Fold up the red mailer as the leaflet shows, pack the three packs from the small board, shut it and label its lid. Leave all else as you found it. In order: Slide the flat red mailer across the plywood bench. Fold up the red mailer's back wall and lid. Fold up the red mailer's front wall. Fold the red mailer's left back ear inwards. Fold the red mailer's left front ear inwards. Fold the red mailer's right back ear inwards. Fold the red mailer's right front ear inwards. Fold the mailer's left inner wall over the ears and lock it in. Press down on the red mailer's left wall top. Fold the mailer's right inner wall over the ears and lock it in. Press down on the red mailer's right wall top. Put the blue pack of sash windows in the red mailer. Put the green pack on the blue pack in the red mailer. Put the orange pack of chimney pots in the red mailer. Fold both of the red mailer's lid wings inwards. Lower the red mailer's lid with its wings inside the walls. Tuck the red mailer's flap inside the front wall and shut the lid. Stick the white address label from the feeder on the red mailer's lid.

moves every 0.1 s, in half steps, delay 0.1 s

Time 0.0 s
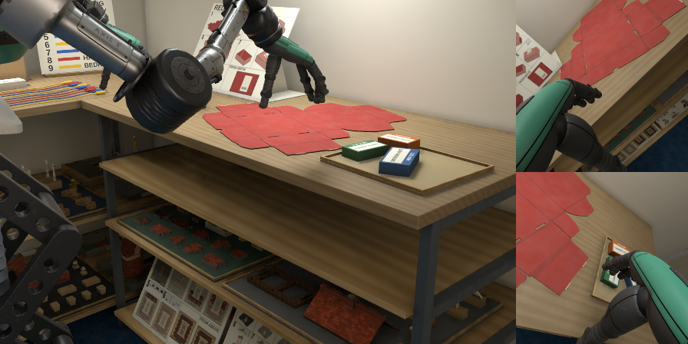C519 R516564547500600500588500548096t515488623i521606624m504606625r487607622l472604602e468542458 L426563592500600500412500452096t515512623i521394624m504394625r487393622l472396602e332556565

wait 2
L506502498498502500500
L516504499496502498500
L528506499494504498500
L538510498492506498500
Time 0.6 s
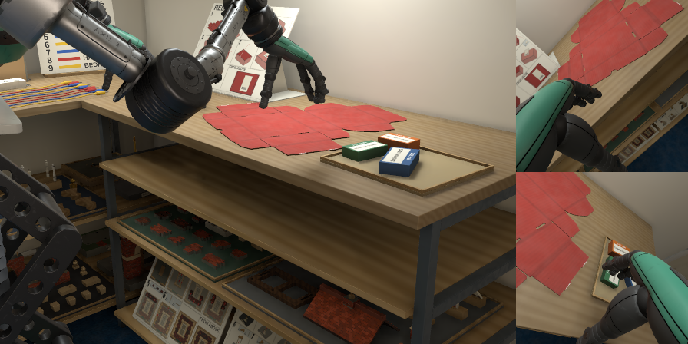C519 R516564547500600500588500548096t515488623i521606624m504606625r487607622l472604602e468542458 L428563592501600498412499453096t515512623i521394624m504394625r487393622l472396602e334556566

L550512494490508496500
L561512491488510495500
L571512489486512495500
L579510486486514495500
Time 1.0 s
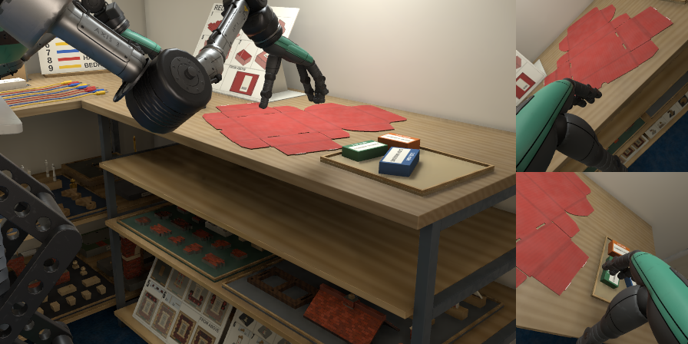C519 R516564547500600500588500548096t515488623i521606624m504606625r487607622l472604602e468542458 L440566590502599490409498459096t515512623i521394624m504394625r487393622l472396602e342557569

L587508482486516495500
L593504481486516497500e577492528
L595500479488518497500e580484534
L597496479490518500500e583476532
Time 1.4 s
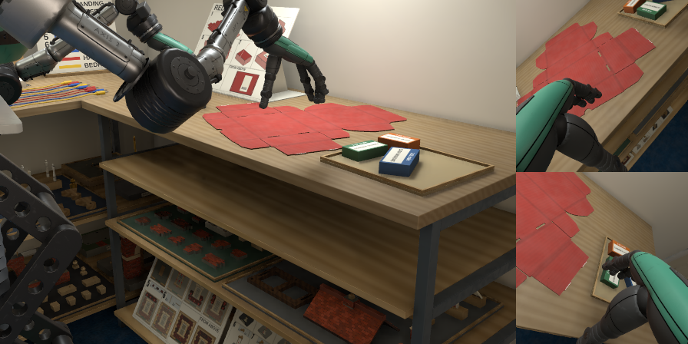C519 R516564547500600500588500548096t515488623i521606624m504606625r487607622l472604602e468542458 L458568586502598479405495470096t515512623i521394624m504394625r487393622l472396602e357557575

L597494479492518500500e587470530
L597486481494516500500e585460530
L593484485498514502500e583452530
L586478494500512504500e581442530
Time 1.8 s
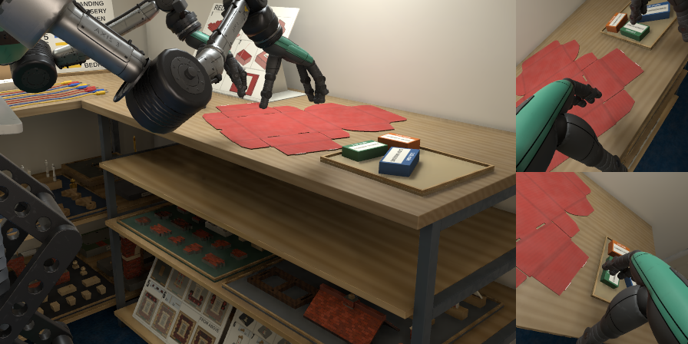C519 R516564547500600500588500548096t515488623i521606624m504606625r487607622l472604602e468542458 L479566581497597474402493483096t515512623i521394624m504394625r487393622l472396602e376551581

L580476504504510504500e577436528
L573470514506506504500e569432523
L567464523508502504500e563426521
L558458535510500502500e555422519
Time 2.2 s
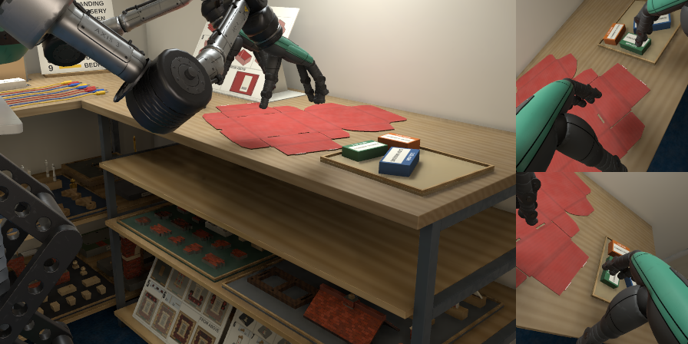C519 R516564547500600500588500548096t515488623i521606624m504606625r487607622l472604602e468542458 L495561583491597477401488490096t515512623i521394624m504394625r487393622l472396602e393537587

L550454547512496503500e547422514
L541448554514494503500e539422512
L535444558514490501500e532424510
L527440561514490499500e526430507
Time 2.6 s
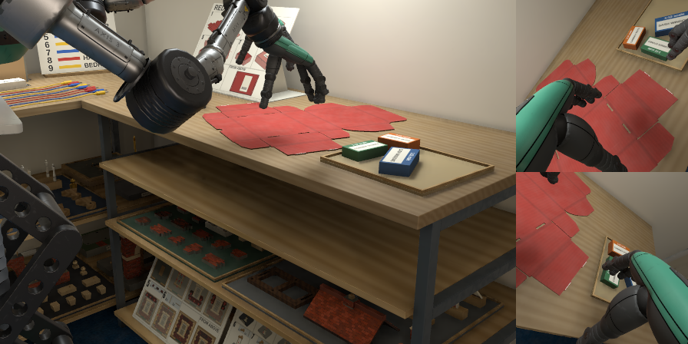C519 R516564547500600500588500548096t515488623i521606624m504606625r487607622l472604602e468542458 L505551593488598486402486486096t515512623i521394624m504394625r487393622l472396602e404520590

L521440561512488499500e520436503
L513444559510488498500e516442501
L509446553510490496500e510446502
L504450544510492496500e506458502
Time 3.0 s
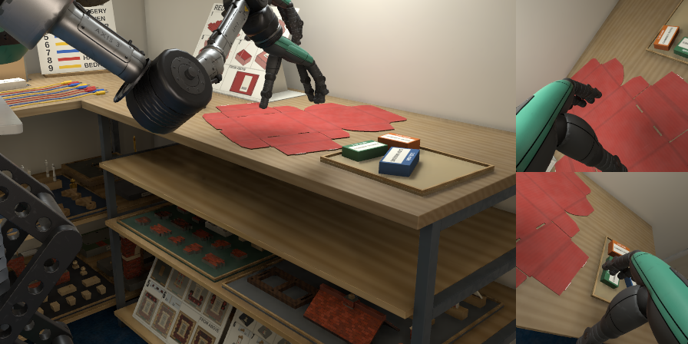C519 R516564547500600500588500548096t515488623i521606624m504606625r487607622l472604602e468542458 L509539607490599493403488477096t515512623i521394624m504394625r487393622l472396602e409506591

L500460536508492498500e504470500
L501470526504494498500e504478498
L501482516502496498500e502486500
hold
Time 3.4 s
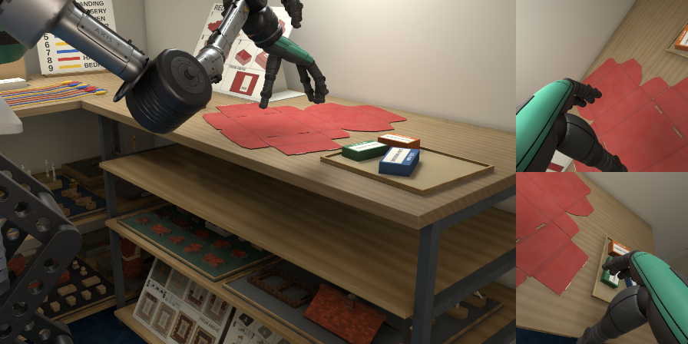C519 R516564547500600500588500548096t515488623i521606624m504606625r487607622l472604602e468542458 L510531614491600497405491472096t515512623i521394624m504394625r487393622l472396602e410499591

hold
hold
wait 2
B504503504
B510508513
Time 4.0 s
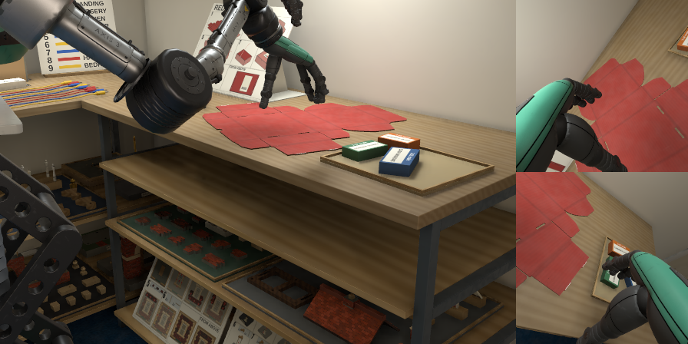C519 R516564547500600500588500548096t515488623i521606624m504606625r487607622l472604602e468542458 L510531614492600497405491471096t515512623i521394624m504394625r487393622l472396602e410498591

B518513522
B524518529
B529523535
B531525538
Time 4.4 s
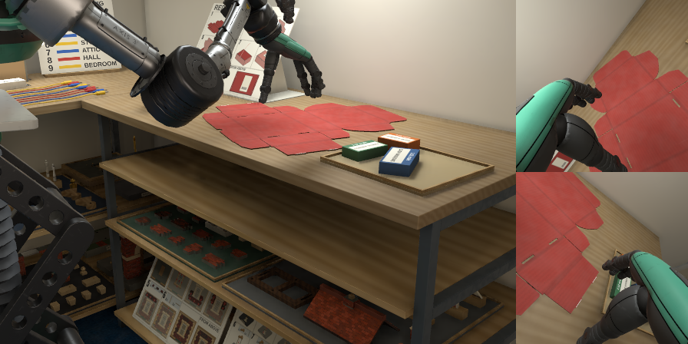C519 R515564562500600501585500553096t515488623i521606624m504606625r487607622l472604602e473542471 L505531629492600497407491466096t515512623i521394624m504394625r487393622l472396602e407498600

B531524538
B528522536
B524519531
B518514523
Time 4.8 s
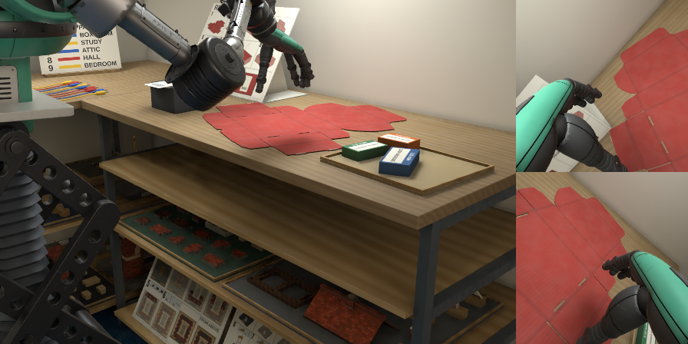C519 R512564592500600500579500562096t515488623i521606624m504606625r487607622l472604602e480542496 L495532658492600496411491456096t515512623i521394624m504394625r487393622l472396602e400498618

B511508513
hold
hold
hold
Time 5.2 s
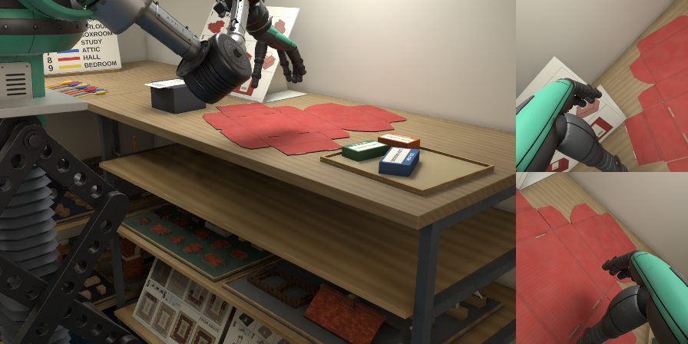C519 R509564604500600500576500565096t515488623i521606624m504606625r487607622l472604602e482542506 L489532669493600495413491452096t515512623i521394624m504394625r487393622l472396602e397498624

hold
hold
R515468473498506502500
R533434440498512504500
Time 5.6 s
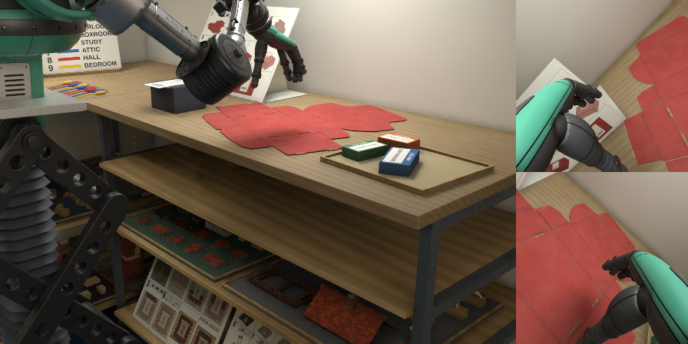C519 R509564603500600500576500565096t515488623i521606624m504606625r487607622l472604602e482542506 L490531668493600496413491452096t515512623i521394624m504394625r487393622l472396602e397498624

R542416424498514504500 L500498496
R540416422496514506500
R540418426494514506500
R540420428494514506500 L500502502
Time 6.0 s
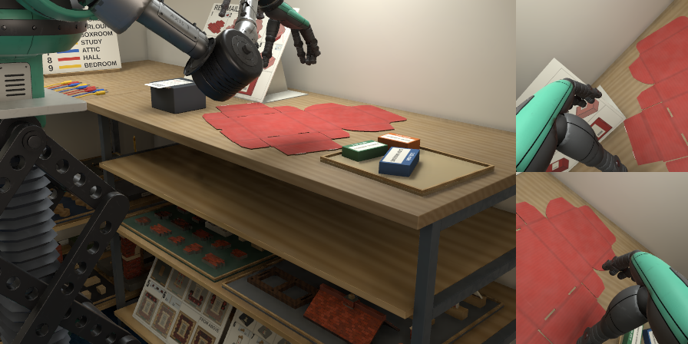C519 R517549589497600499582503558096t515488623i521606624m504606625r487607622l472604602e487539501 L490531668493600496413491452096t515512623i521394624m504394625r487393622l472396602e397498624

R540418428494514506500
R538422430496512504500
R524450455498508504500
R509480482
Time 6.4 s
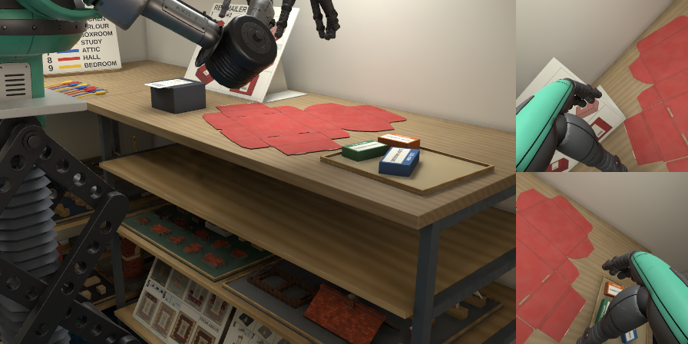C519 R525532574493600496587508549096t515488623i521606624m504606625r487607622l472604602e493533497 L490532668493600495413491452096t515512623i521394624m504394625r487393622l472396602e397498624

R500496498498500500500 L500500500
hold
hold
R500508500e502508502 L500508500e504516498
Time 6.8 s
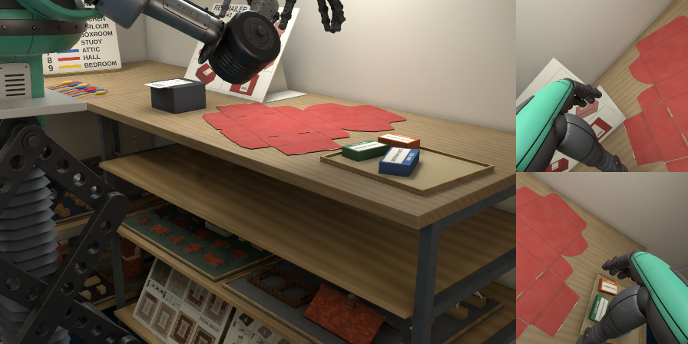C519 R526530572492600496587509548096t515488623i521606624m504606625r487607622l472604602e494532497 L490532668493600495413491452096t515512623i521394624m504394625r487393622l472396602e397498624

R500524500e500526506 L500522500e508540500
R500540500498500502500e500546510 L500542500e508560502
R502550502e498556510 L502552502500500502500e506568504
R502552502e500560510 L502554502e506570506
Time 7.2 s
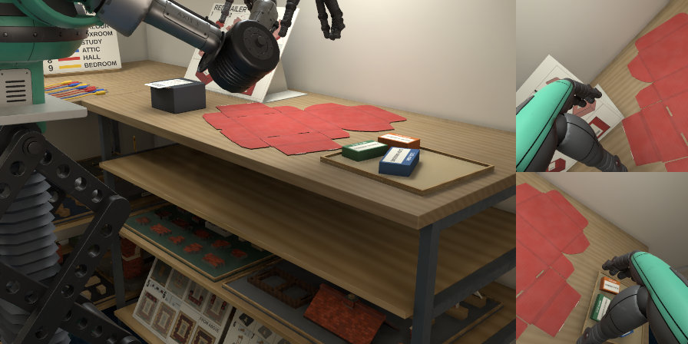C519 R526535572492600495587509548096t515488623i521606624m504606625r487607622l472604602e493537498 L490536668492600495413491452096t515512623i521394624m504394625r487393622l472396602e398506624

R500548500e502560508 L502548500e504568508
R500546500e502558510 L500546498e504568508
R500542500e504554510 L498542500e504564508
R498540500e506552508 L498540500e504560510
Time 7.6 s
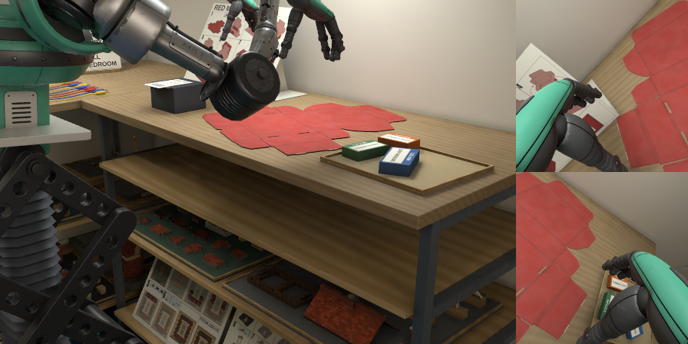C519 R526546572492600495587510548096t515488623i521606624m504606625r487607622l472604602e493550500 L490548668492600495413491452096t515512623i521394624m504394625r487393622l472396602e399521626

R498540500e512548503 L500542500e504562510
R500540500e520542497 L500540500e506562510
R500540500e527536489 L498540500e506564510
R500540498e531530485 L498536500e506564508
